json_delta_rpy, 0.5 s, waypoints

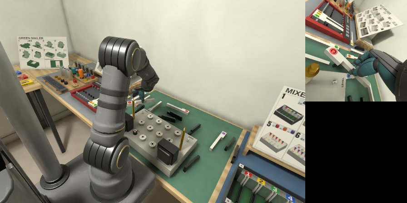R 451 226 125, 0 -1 -100, 56 83 -1, 7, tips 13 30 106, 18 50 107, 3 49 106. Base. Camera -90 -268 610, 66 51 -56, 64 -77 5

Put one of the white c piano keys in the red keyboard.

{"arm": {"position": {"x": -72.9, "y": 217.4, "z": -8.4}, "rotation": {"roll": 0.1, "pitch": 0.2, "yaw": 34.6}, "grip": 0.00, "thumb": {"thumb_x": -0.3, "thumb_y": 21.7, "thumb_z": -8.3}, "index": {"index_x": -1.1, "index_y": -10.9, "index_z": -3.7}, "middle": {"middle_x": 0.6, "middle_y": -11.6, "middle_z": -5.9}}}
